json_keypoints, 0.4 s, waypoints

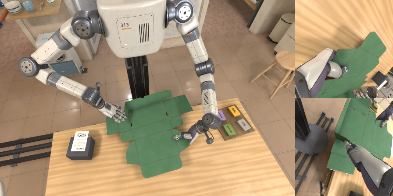R 277 -237 876, -5 -32 -95, 22 92 -32, 29, tips 55 104 74, 27 143 97, 4 154 102, -17 145 97, -40 124 85. L 504 115 877, -22 -95 -21, -30 -14 94, 0, tips 17 -41 123, 20 -54 123, 8 -51 125, -12 -48 121, -27 -51 109. Base. Camera 804 -64 1762, -56 8 -82, 19 98 -4
{"right": {"points": [282.7, -198.1, 989.8, 271.1, -259.2, 884.2, 282.2, -213.8, 868.3], "thumb": [55.0, 104.0, 74.0], "index": [27.1, 143.0, 97.2], "middle": [4.4, 153.7, 101.7], "ring": [-17.4, 145.1, 97.3], "little": [-40.3, 123.6, 84.5]}, "left": {"points": [530.3, 229.2, 902.0, 501.1, 113.5, 886.4, 507.1, 116.2, 867.6], "thumb": [17.3, -40.9, 122.9], "index": [19.9, -53.7, 123.0], "middle": [7.7, -50.7, 125.0], "ring": [-12.4, -47.9, 120.8], "little": [-27.1, -51.0, 108.9]}, "base": [0.0, 0.0, 0.000]}

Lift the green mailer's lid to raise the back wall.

{"right": {"points": [300.6, -95.6, 986.3, 286.1, -157.8, 881.8, 296.8, -113.1, 865.2], "thumb": [55.0, 104.1, 74.0], "index": [26.4, 142.6, 97.3], "middle": [4.4, 153.2, 101.9], "ring": [-17.4, 145.2, 97.2], "little": [-40.6, 124.9, 83.6]}, "left": {"points": [530.4, 229.6, 901.9, 501.0, 113.8, 886.5, 507.0, 116.5, 867.6], "thumb": [17.5, -68.2, 108.8], "index": [20.1, -40.4, 116.9], "middle": [5.1, -37.5, 117.9], "ring": [-11.7, -46.1, 119.8], "little": [-26.7, -51.3, 109.1]}}
